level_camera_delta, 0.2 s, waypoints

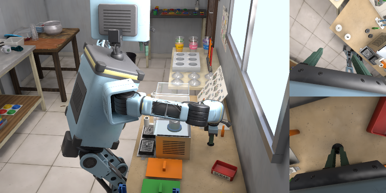R 345 1039 1285, 0 100 0, -12 0 -99, 14. L -28 708 1859, 0 100 0, 35 0 -94, 92. Base. Camera 1109, -2 50 87, 100 3 0

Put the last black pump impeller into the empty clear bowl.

R500445500500500501486 L500500500 B500500500
